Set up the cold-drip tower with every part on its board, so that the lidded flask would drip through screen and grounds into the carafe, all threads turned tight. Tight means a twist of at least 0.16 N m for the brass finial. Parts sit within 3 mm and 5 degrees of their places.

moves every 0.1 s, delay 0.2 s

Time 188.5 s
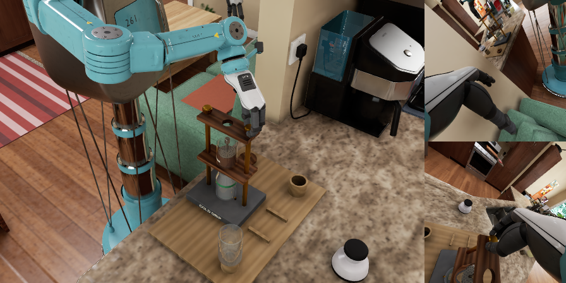C541 R520653438500600500532500405017t516531624i521562626m504564625e449596426 L519674634500600500474500597096t515512623i521394624m504394625e458588667

R500499500500528500500
R500499500499518500500e512500512
hold
hold
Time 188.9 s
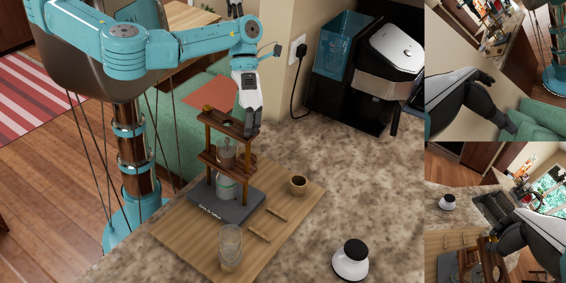C541 R520653438500600500499500400017t515531624i521562625m504564625e455597432 L519674634500600500474500597096t515512623i521394624m504394625e458588667

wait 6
R500498500
hold
hold
R499498500500496500500t501508498i500495499m500497499
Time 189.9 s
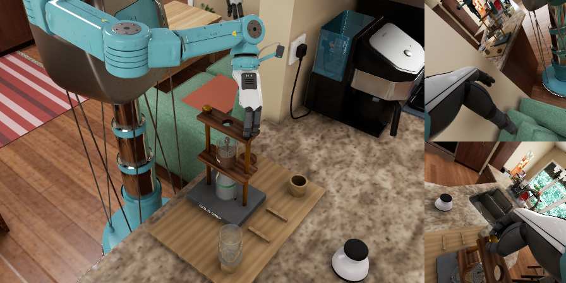C541 R520653438500600500499500400017t516531624i521562625m504564625e455597432 L519674634500600500474500597096t515512623i521394624m504394625e458588667

R499498500500491500500t500502500i500499500m500499500
R499499500500481500500t500499500i500501500m500501500
R499499501500471500500t499499500i500501500m500502500
R499500501501459500500t499498500i500502500m500503500e471493475
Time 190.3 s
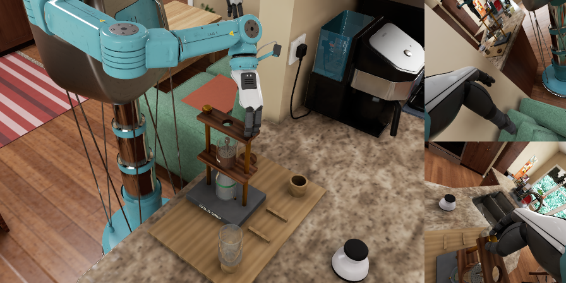C541 R520653438500600500513500401018t516530625i521563626m504564625e452596429 L519674634500600500474500597096t515512623i521394624m504394625e458588667

R499500500501451500500t499498500i500502500m500503500
R498500500500447500500t499494500i500505500m500505500
R498501501500446500500m500503500e461499477
R498501501501447500500t500497500
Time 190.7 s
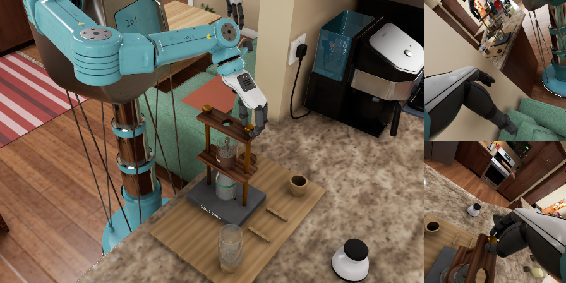C541 R520652438500600500572500431025t516527625i521566626m504568625e439594418 L519674634500600500474500597096t515512623i521394624m504394625e458588667

R499500500501448500500e475497488
R499501499501453500500e485493493
R500500499501458500500
R500499498500461499500
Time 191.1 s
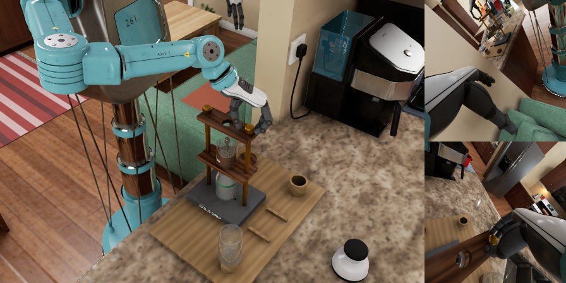C541 R519653439499600500600501498030t515524625i521570626m504569625e428593413 L519674634500600500474500597096t515512623i521394624m504394625e458588667

R500500499500461499500
R500500499500460500500e513521506
R500500499500457500500
R499501499500452500500
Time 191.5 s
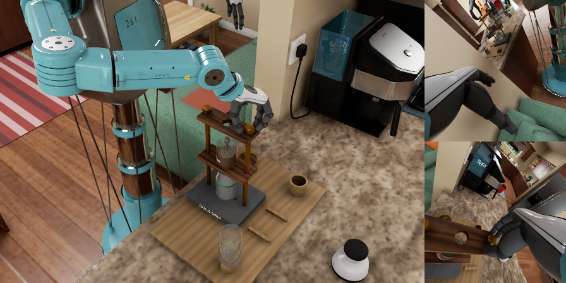C541 R519652438500600500585500552030t515524625i521570626m504569625e430597414 L519674634500600500474500597096t515512623i521394624m504394625e458588667

R500501500500450500500
R500501500500455500500
R500500500500468500500
R500500500499484500500
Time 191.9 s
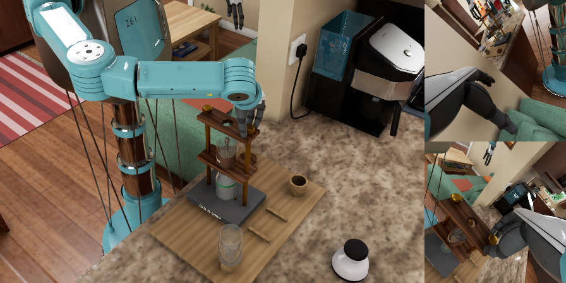C541 R519653438500600501534499594030t515524625i521570626m504569625e444602423 L519674634500600500474500597096t515512623i521394624m504394625e458588667

hold
hold
hold
hold
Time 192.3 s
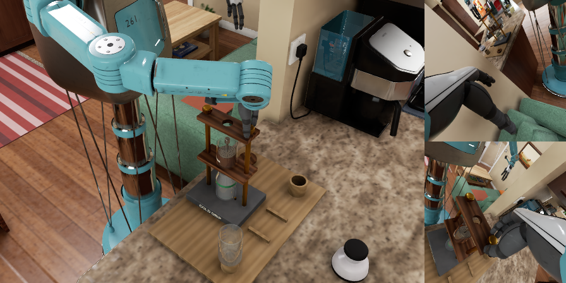C541 R519653438500600500520500598030t515524625i521570626m504569625e449602426 L519674634500600500474500597096t515512623i521394624m504394625e458588667

hold
hold
hold
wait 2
R500501500500502500500t500507500i500492500m500495500
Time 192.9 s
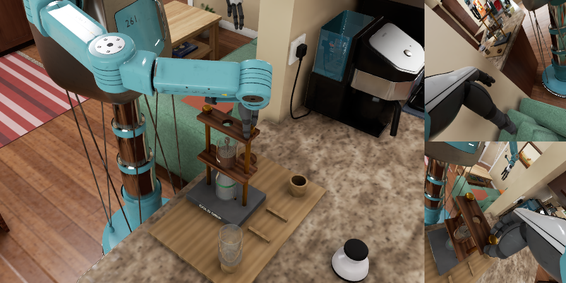C541 R519653438500600500520500598030t515524625i521570626m504569625e449602426 L519674634500600500474500597096t515512623i521394624m504394625e458588667

R500501500500503500500t500512500i500487500m500489500
R500501499500505500500t500504499i500496499m500499500
R500500499500508500500t500506498i500496498m500499499
R500500499500516500500t501510496i499494496m500499498
R500500500500525500500
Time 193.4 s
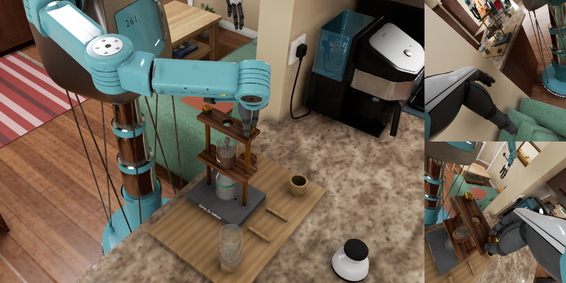C541 R519653438500600500526500597020t515530625i522564626m504565626e447602424 L519674634500600500474500597096t515512623i521394624m504394625e458588667

R500500501500538500500t501507498i499493498e465496477
R500500501500547500500t501507498
R501499501501547499500t501508498i499492498
R501499501501544499500t501509498m501497499
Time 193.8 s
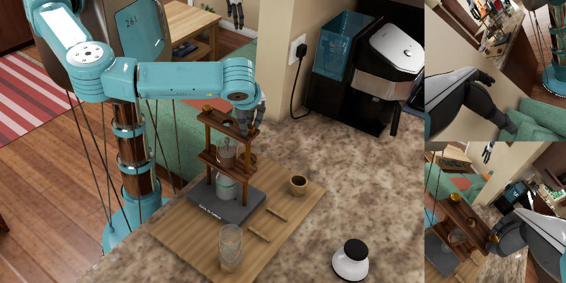C541 R519653438499600499565501576018t515532624i521564625m504565625e434601416 L519674634500600500474500597096t515512623i521394624m504394625e458588667

R501500501500542499500
R501500500500541500500
R501500500500541500500
R501500500500545500500
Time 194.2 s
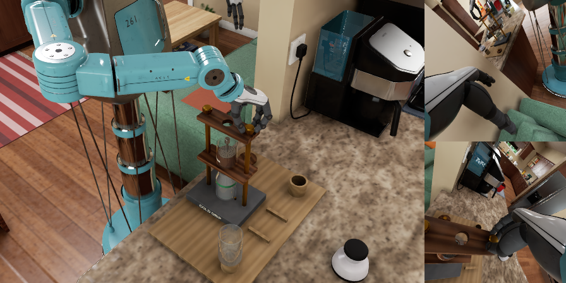C541 R519653438500600499597500523017t515532624i521564625m504564625e427597413 L519674634500600500474500597096t515512623i521394624m504394625e458588667

R501499500500549499500
R502499499500552499500
R502500499500553499500
R502500499500554500500e538502523
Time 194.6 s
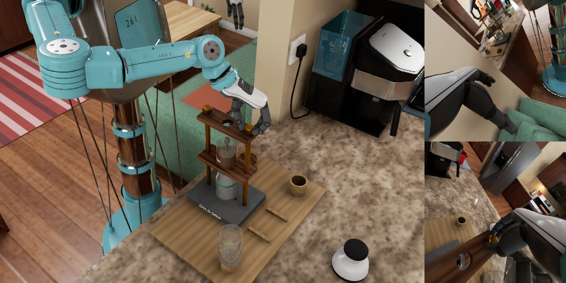C541 R519653439499600500591500458017t515532624i521564625m504564625e434597416 L519674634500600500474500597096t515512623i521394624m504394625e458588667

R501499499500554500500
R501499499499549500500
R500499499499541500500
R500499499499526500500
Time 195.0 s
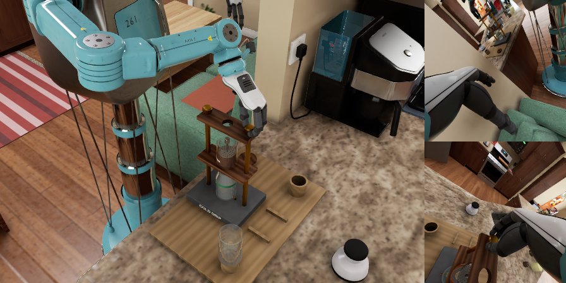C541 R520653438500600501536501407018t515531624i521563625m504564625e449599426 L519674634500600500474500597096t515512623i521394624m504394625e458588667

R500499499500511500500
hold
hold
hold
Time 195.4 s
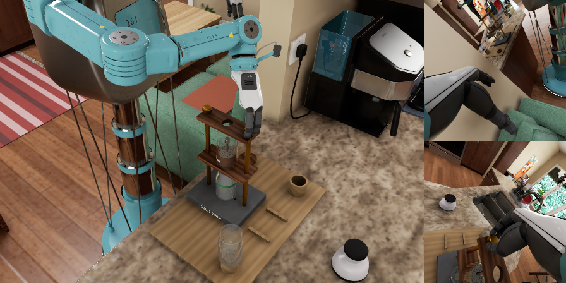C541 R520653438500600500504500400018t515531624i521563625m504564625e454601431 L519674634500600500474500597096t515512623i521394624m504394625e458588667

R499499500499496500500t501507498i500495499m500498499
R499499500500491500500t500502500i500499500m500499500e495494494
R499499500500481500500t500499500i500501500m500501500
R499500500500471500500t499498500i500501500m500502500
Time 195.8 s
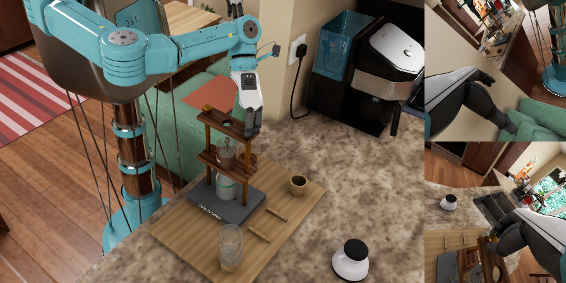C541 R520653438500600500511500401018t516531624i521564626m504564625e453600430 L519674634500600500474500597096t515512623i521394624m504394625e458588667

R499500500500462500500t499498500i500502500m500503500
R499500500500456500500t499497500i500503500m500503500
R499500500500453500500t500496500i500504500m500503500e466495477
R498501501501453500500m500501500
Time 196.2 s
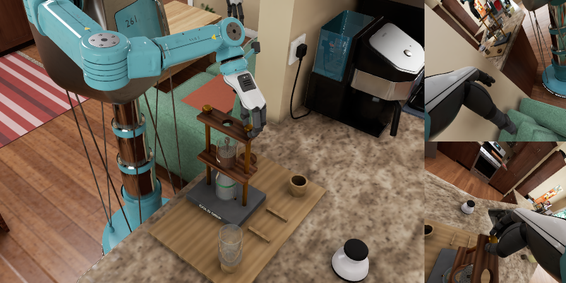C541 R520653438500600500559500419023t515528625i521566626m504567625e442598421 L519674634500600500474500597096t515512623i521394624m504394625e458588667

R498500501501453500500t500497500
R499501500501453500500m500501500
R499501500501454501500
R499501499501456500500e491498496
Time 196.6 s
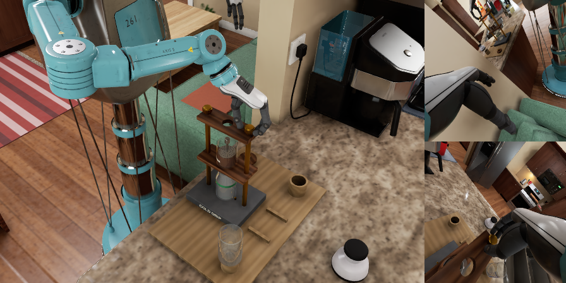C541 R519653439499600500597500475029t515525625i521569626m504568625e430597414 L519674634500600500474500597096t515512623i521394624m504394625e458588667

R500500499501458500500
R500499498500458499500
R500500499500457500500
R500500499500456500500
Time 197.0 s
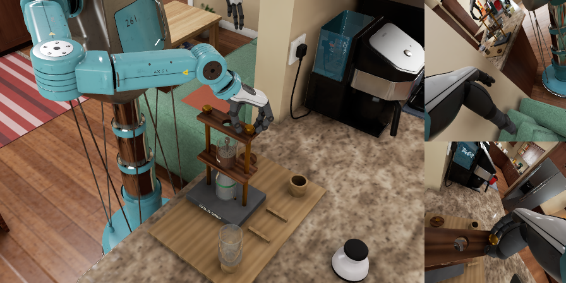C541 R519653438499600500593501536030t515524625i521569626m504569625e428598413 L519674634500600500474500597096t515512623i521394624m504394625e458588667

R500500500501457499500
R500500501501460499500
R500500501500469500500
R500500500499484500500
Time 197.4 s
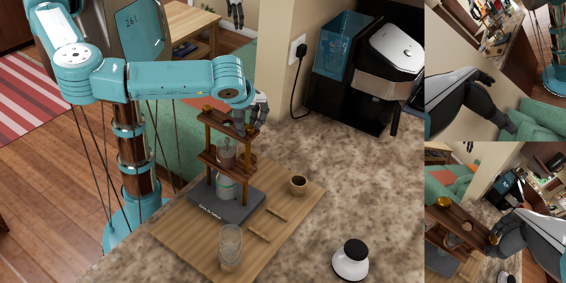C541 R519653438500600501556499583030t515524625i521569626m504569625e438602418 L519674634500600500474500597096t515512623i521394624m504394625e458588667

R500500500499495500500
hold
hold
hold
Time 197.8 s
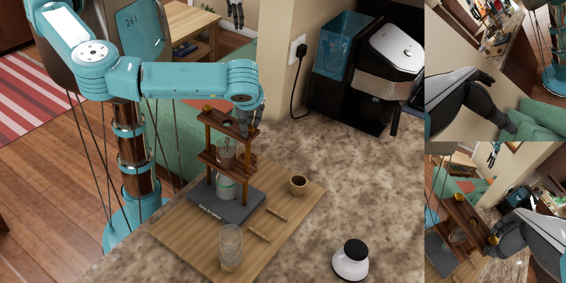C541 R519653438500600500543500590030t515524625i521569626m504569625e442603421 L519674634500600500474500597096t515512623i521394624m504394625e458588667

hold
R500500499500502500500t500506500i500494500m500496501
R500500499500503500500t500512500i500489500m500490501
R499500500500505500500t500512500i500489500m500488500
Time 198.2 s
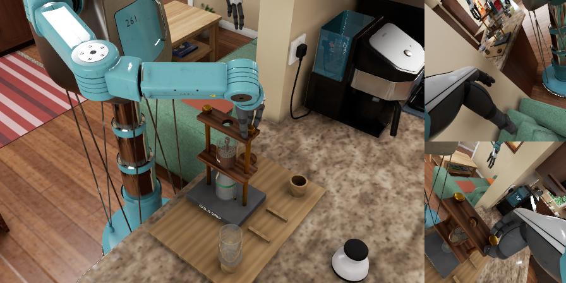C541 R519653438500600500544500590029t515525625i521568626m504569625e441603421 L519674634500600500474500597096t515512623i521394624m504394625e458588667

R500500500500508500500t500503499i500498499m500500499e491495494
R500500499500516500500t501506497i499497498m500501498
R499501499500525500500t502511496i499495497m500499498
R500500500500534500500
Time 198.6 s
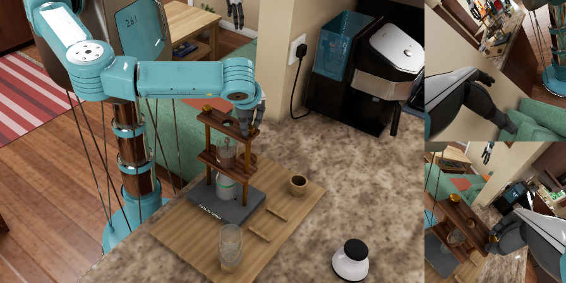C541 R519653438499600500556500583019t514530625i522563626m504565626e438601418 L519674634500600500474500597096t515512623i521394624m504394625e458588667

R501500501500541500500t502510497i499491497m500495498
R501499501500543499500
R501499501500541499500
R501499500501541500500t501510497
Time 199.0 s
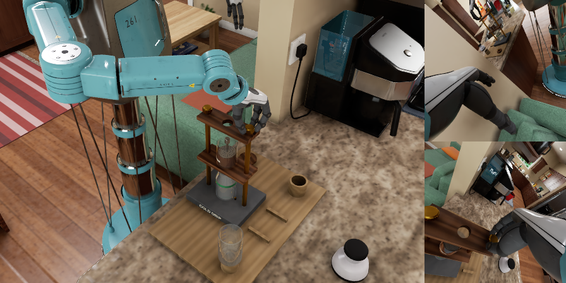C541 R519653438500600499591501541017t515532624i521563625m504564625e428598413 L519674634500600500474500597096t515512623i521394624m504394625e458588667

R501499500501543500500
R501499500500545500500
R501499500499547500500
R501499499500550499500
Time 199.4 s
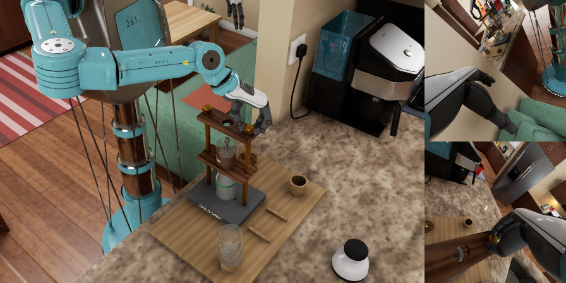C541 R519653439499600500598501482017t515532624i521563625m504564625e429596413 L519674634500600500474500597096t515512623i521394624m504394625e458588667

R501499499500552499500
R501499499500552500500
R501499499499547500500e535501524
R501499499499540500500
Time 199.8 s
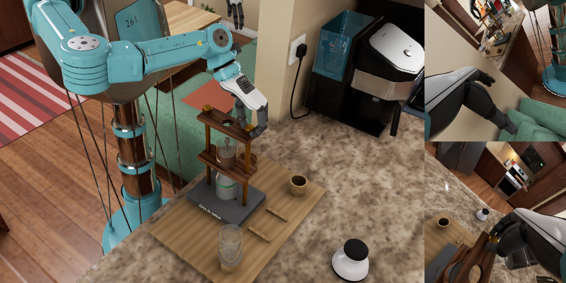C541 R520653438500600501560501420017t515532624i521563625m504564625e442598420 L519674634500600500474500597096t515512623i521394624m504394625e458588667

R500499499499525500500
R499499500500510500500
R499499500
hold
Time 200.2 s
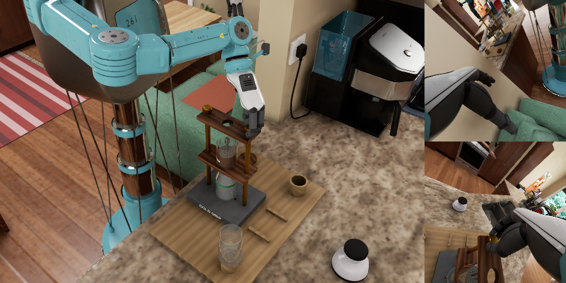C541 R520653438500600500526500403017t514531624i521562625m504564625e450598427 L519674634500600500474500597096t515512623i521394624m504394625e458588667

Ri500493498m501497499
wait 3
R500499500
hold
R500498500
hold
hold
R500498500500496500500t501509497i499494498m500498499
R500498500500491500500t500504499i500498499m500499500
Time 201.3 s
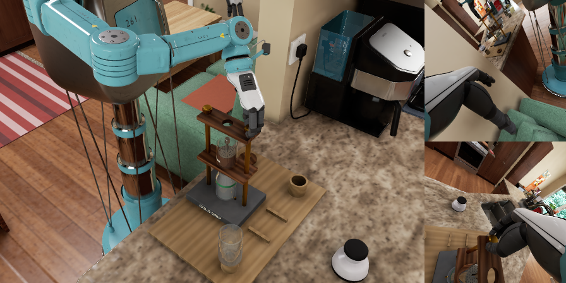C541 R520653438500600500526500403017t515531624i522562625m504564625e450598427 L519674634500600500474500597096t515512623i521394624m504394625e458588667

R499499500500481500500t500499500i500501500m500501500
R499499500500471500500t500499500
R499499500500461500500t500498500i500502500m500502500e471494479
R498500500500454500500t499498500i500502500m500503500
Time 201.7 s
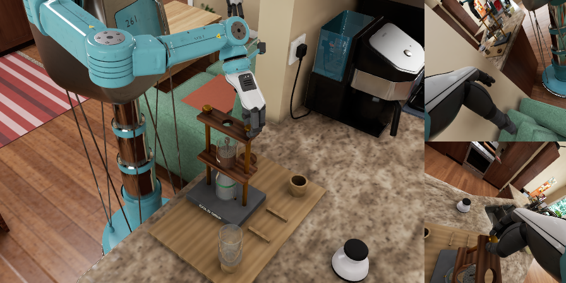C541 R520653438500600500545500411019t515530624i522563625m504565625e445598422 L519674634500600500474500597096t515512623i521394624m504394625e458588667

R497501500500451500500t499496500i500504500m500504500
R498501500501451500500m500502500
R499501500501451500500i500503500m500501500e476498489
R499501500501452500500e484493493
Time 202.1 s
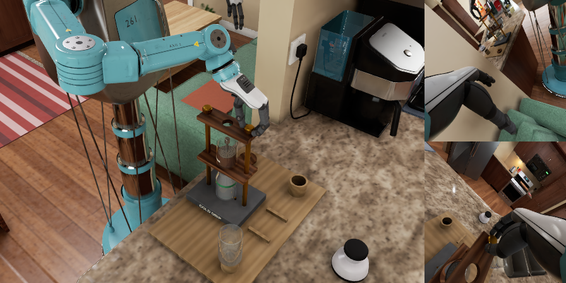C541 R519653438500600499590500457025t515527624i522566625m504568625e431597414 L519674634500600500474500597096t515512623i521394624m504394625e458588667

R499500499501456500500t500499500m500501500
R500500498501459500500
R500500499500459500500
R500500500500458499500i499501500
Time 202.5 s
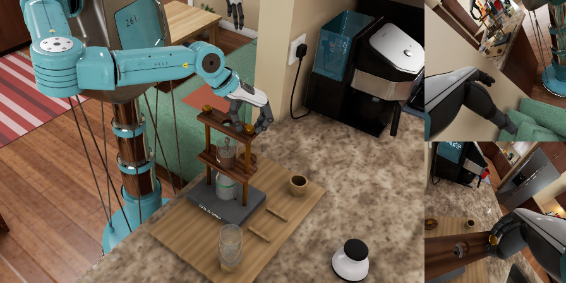C541 R519653438499600500598501522028t515525624i522568625m504569625e427596413 L519674634500600500474500597096t515512623i521394624m504394625e458588667

R499500500500458500500
R499500500500460500500
R500500500500465500500
R500500500500479500500
